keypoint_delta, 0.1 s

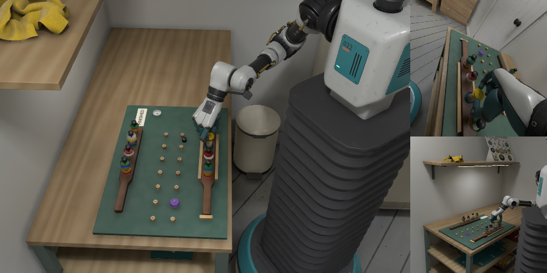R 17 966 954, 0 100 0, -55 0 -84, 15, tips 17 26 107, 18 66 108, 7 45 64, -10 42 58, -22 41 52. Base. Camera 1048, 0 71 70, 100 0 0

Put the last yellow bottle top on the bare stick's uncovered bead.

R499503500492500487508500512t500503498i501495498m500500500r500500500l501499501
